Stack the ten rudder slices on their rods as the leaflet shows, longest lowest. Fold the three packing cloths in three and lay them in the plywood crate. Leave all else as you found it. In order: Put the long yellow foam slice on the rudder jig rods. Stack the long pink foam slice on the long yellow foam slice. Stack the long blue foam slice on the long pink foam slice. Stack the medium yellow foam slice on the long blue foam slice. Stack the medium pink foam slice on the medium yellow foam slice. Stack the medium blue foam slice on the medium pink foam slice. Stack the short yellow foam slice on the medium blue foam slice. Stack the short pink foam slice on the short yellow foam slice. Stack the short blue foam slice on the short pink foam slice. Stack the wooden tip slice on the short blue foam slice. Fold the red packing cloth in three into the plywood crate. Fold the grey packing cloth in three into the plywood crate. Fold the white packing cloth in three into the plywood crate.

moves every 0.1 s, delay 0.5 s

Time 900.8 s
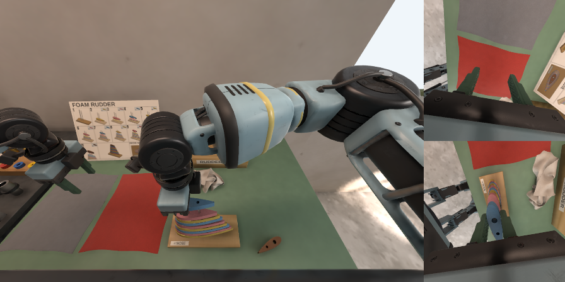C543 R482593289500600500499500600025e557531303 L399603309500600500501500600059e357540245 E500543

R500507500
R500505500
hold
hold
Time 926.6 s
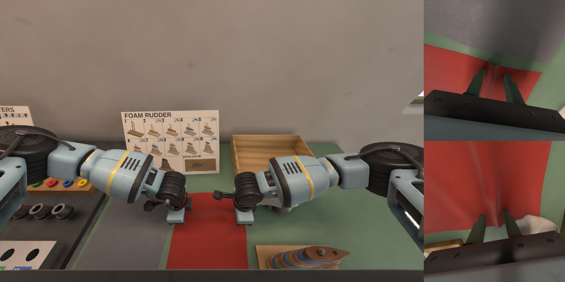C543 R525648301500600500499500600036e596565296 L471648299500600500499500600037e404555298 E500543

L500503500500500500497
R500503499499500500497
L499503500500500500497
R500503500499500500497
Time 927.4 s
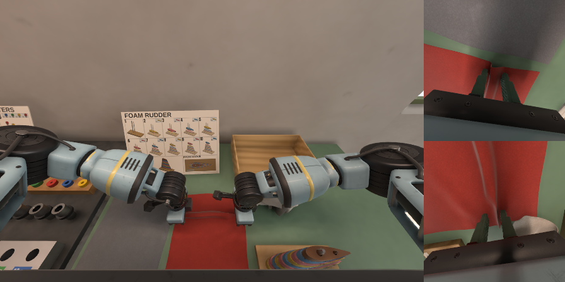C543 R524648301500600500499500600024e596565296 L471648299500600500499500600025e404555298 E500543

L500503500500500500497
R500503500500500500497
L499503500500500500497
R500503499500500500497
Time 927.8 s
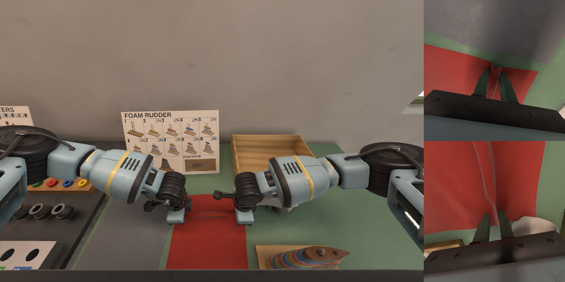C543 R525648301500600501499499600019e596565296 L471648299500600500499500600020e404555298 E500543

L499503500500500500497
R501503499499500500497
hold
R500503499499500500497
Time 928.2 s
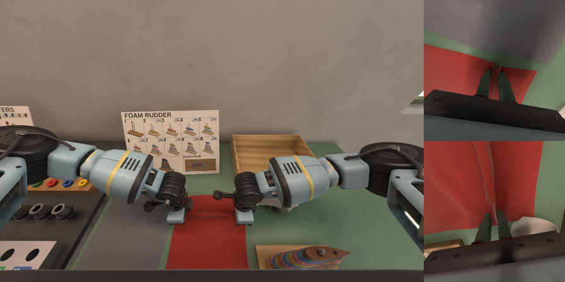C543 R524648301500600501500499600014e596565296 L471648299500600500499500600014e404555298 E500543

hold
hold
hold
R501502499500500501497 L499502501500500500496
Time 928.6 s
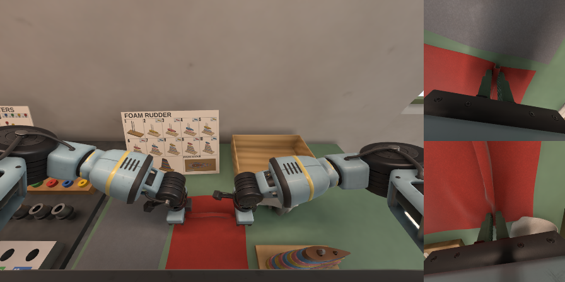C543 R525648301500600500500500600008e596565296 L471648299500600500499500600013e404555298 E500543

hold
hold
R500502500499500499505
L500502500500500500497
R500502500500500500500
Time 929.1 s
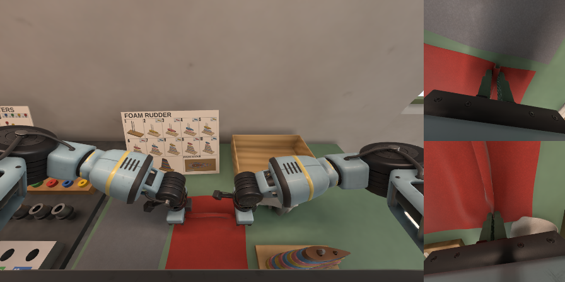C543 R524648301500600500500500600002e596565296 L471648299500600500499500600013e403555298 E500543

hold
hold
hold
hold
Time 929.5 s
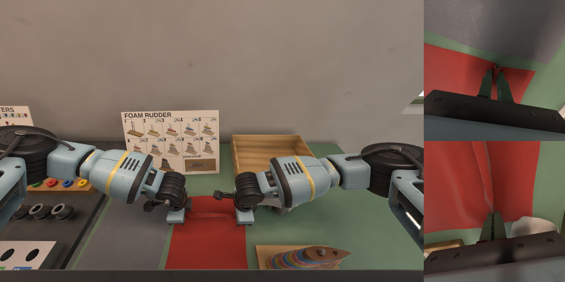C543 R524648301500600500499500600002e596565296 L471648299500600500499500600011e403555298 E500543

hold
hold
R500497496 L499496497
R501490493 L499490494
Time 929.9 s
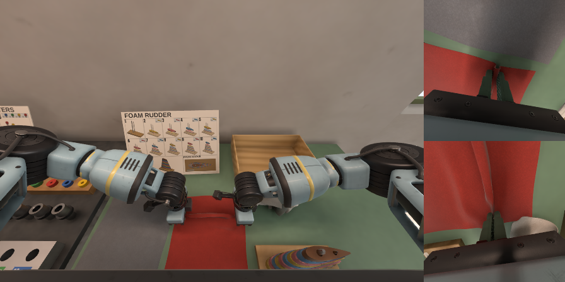C543 R524648301500600500499500600002e596565296 L471648299500600500499500600011e403555298 E500543

R501480489 L500480490
R501472487 L500472486
R500467488 L500466488
R500463492 L500464491e496475498
R500462496 L500462495
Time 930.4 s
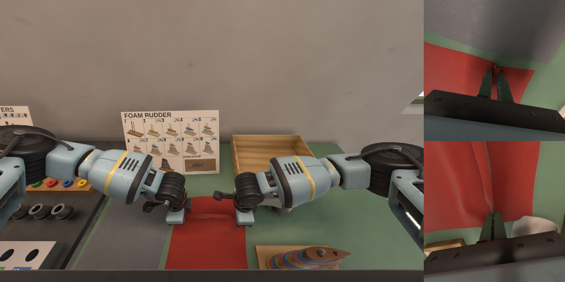C543 R525646299500600500499500600002e597564295 L471646297500600500499500600011e403554297 E500543

R501462499e503475501 L501461499
R501462500e502474500 L500461500
R500461501 L500461501
R500461503 L500461502
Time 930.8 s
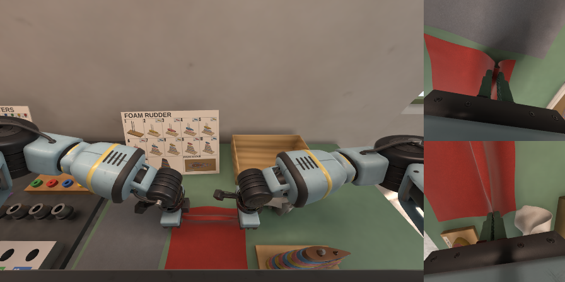C543 R525632294500600501499499600002e599557296 L471632293500600500499500600011e400546296 E500543

R500463504 L500462502
R500462504 L501461504
R500462505 L500461505e496477492
R500462506 L500461505e498478492
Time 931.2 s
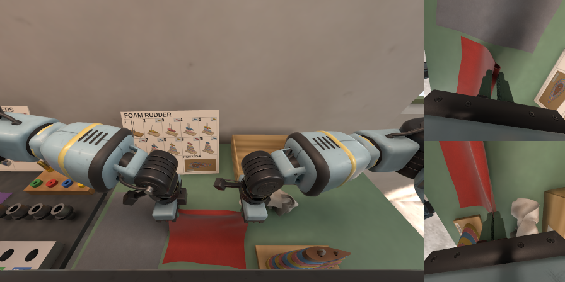C543 R525615294499600500500500600002e601547295 L471615293500600501499500600011e398535294 E500543

R500462507 L500461505e497481492
R500462506500500499500 L500462506e499483493
R500463506 L500463506e499482493
R500466506e499488498 L500465505e500484493
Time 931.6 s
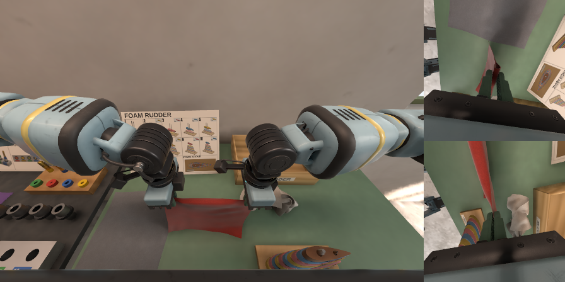C543 R525598296499600500500500600002e602538294 L471598294500600500499500600011e396526291 E500543

R500468506e498482496 L501468505e500485494
R500479504 L500478503
R500485502 L500485502
R500494501 L500494501
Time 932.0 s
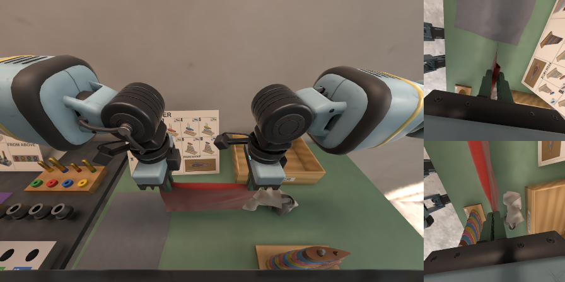C543 R525582298500600500499500600002e601529293 L471582297500600500499500600011e395518287 E500543

hold
hold
hold
hold
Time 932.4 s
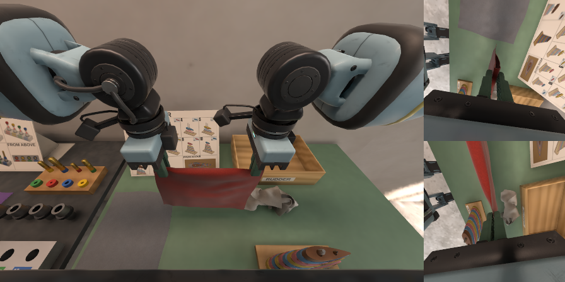C543 R525571300500600500499500600002e601524292 L471571298500600500499500600011e395514285 E500543

hold
hold
R500500500
hold
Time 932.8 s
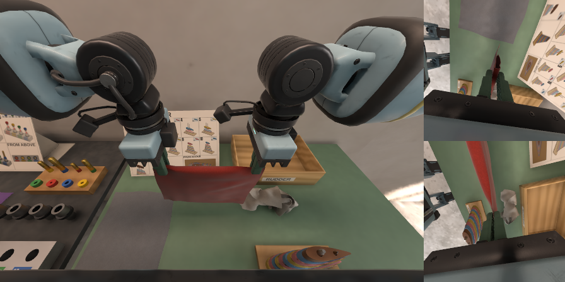C543 R525571300500600500499500600002e601523291 L471571299500600500499500600011e395514285 E500543

hold
hold
hold
hold
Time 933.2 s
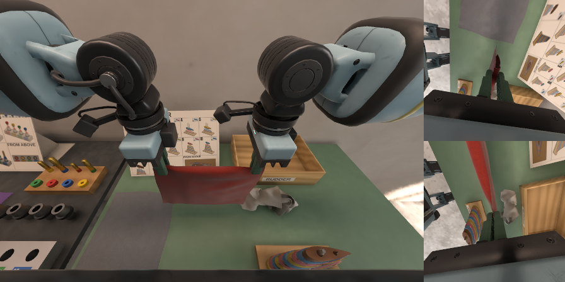C543 R525571300500600500499500600002e601523291 L471571299500600500499500600011e395514285 E500543

hold
hold
hold
hold
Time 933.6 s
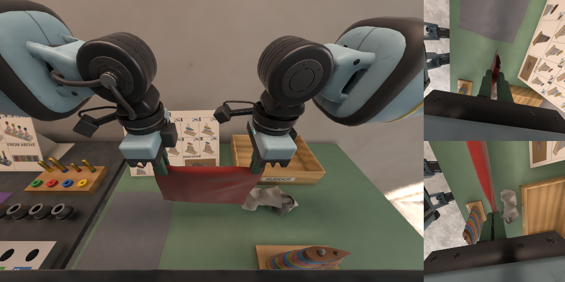C543 R525571300500600500499500600002e601523291 L471571299500600500499500600011e395514285 E500543

B500497500
B501493500
B502488500
B503484500
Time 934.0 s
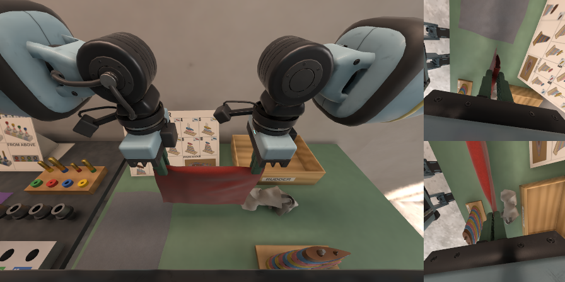C543 R525571300500600500499500600002e601523291 L471571299500600500499500600011e395514285 E500543

B504480500
B504477500
B505474500
B505471500
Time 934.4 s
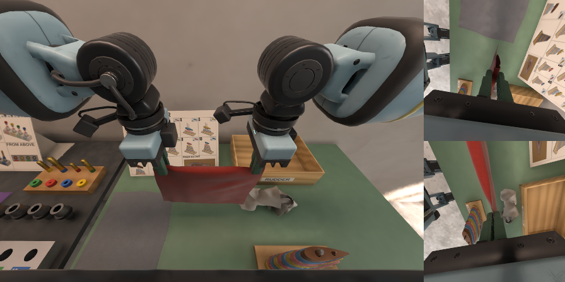C543 R525571300500600500499500600002e601523292 L471571299500600500499500600011e396514286 E500543

B506468500
B506465500
B507464500
B507463500
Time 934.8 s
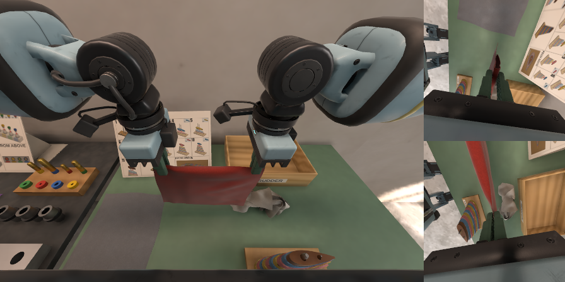C543 R525571300500600500499500600002e601523292 L471571299500600500499500600011e396514285 E500543

B507462500
B507461500
B507462500
B506462500
